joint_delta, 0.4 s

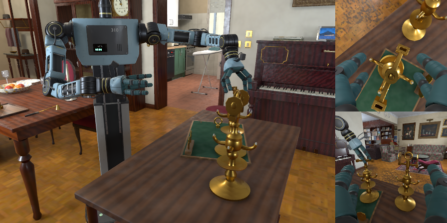R joints 25 8 -34 89 96 -38 20, 530 116 379, 32 95 6, 95 -32 0, 112, tips 19 -66 131, 19 66 131, -19 66 131, -19 -66 131. L joints -36 83 36 97 82 -60 95, 496 525 329, 50 1 -87, 2 -100 0, 79, tips 19 48 131, 19 -47 131, -19 -48 131, -19 48 131. Torso joints 823. Base. Camera 1403 -46 570, -91 25 -32, 27 96 0

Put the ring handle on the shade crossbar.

R500501500502499501501500t500500500i500500500m500500500r500500500 L501434571548453397517501t500500500i500500500m500500500r500500500
